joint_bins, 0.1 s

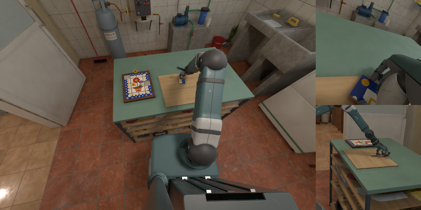R joints 8 51 89 0 26, 734 -65 12, 13 25 -96, 88 -48 0, 28, tips 16 18 107, 16 78 108, 6 43 69. Torso joints 608. Base. Camera 7 172 723, 50 -1 -87, -2 -100 0

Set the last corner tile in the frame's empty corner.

128 127 128 128 128 36 128 129 128 128 127 128 128 128 128 128 128 128 128
